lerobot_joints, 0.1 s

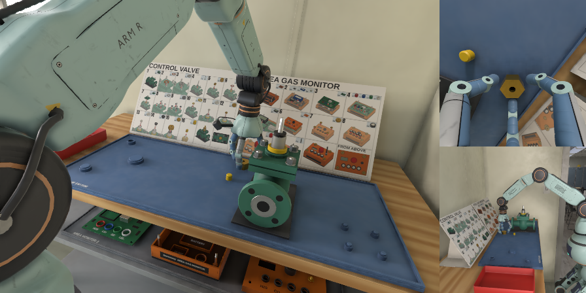R joints 9 41 81 2 51 -8, 561 -88 891, -1 1 -100, 100 -3 -1, 53, tips 0 -35 146, 30 17 147, -30 17 147. Torso joints 270. Base. Camera -106 -242 1238, 86 30 -41, 36 -93 6
{"j1.pos": 8.8, "j2.pos": 40.7, "j3.pos": 80.7, "j4.pos": 1.9, "j5.pos": 51.0, "j6.pos": -8.4, "grip.pos": 38, "thumb_x.pos": 0.0, "thumb_y.pos": -35.1, "thumb_z.pos": 146.1, "index_x.pos": 30.1, "index_y.pos": 17.2, "index_z.pos": 146.6, "middle_x.pos": -29.7, "middle_y.pos": 17.1, "middle_z.pos": 146.6, "t1.pos": 270.1, "forward.pos": 0.0, "left.pos": 0.0, "turn_left.pos": 0.0}

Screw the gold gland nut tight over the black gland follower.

{"j1.pos": 8.8, "j2.pos": 40.7, "j3.pos": 80.8, "j4.pos": 1.9, "j5.pos": 51.0, "j6.pos": -8.5, "grip.pos": 32, "thumb_x.pos": 0.0, "thumb_y.pos": -31.1, "thumb_z.pos": 147.1, "index_x.pos": 26.1, "index_y.pos": 15.2, "index_z.pos": 146.6, "middle_x.pos": -25.7, "middle_y.pos": 15.1, "middle_z.pos": 146.7, "t1.pos": 270.1, "forward.pos": 0.0, "left.pos": 0.0, "turn_left.pos": 0.0}
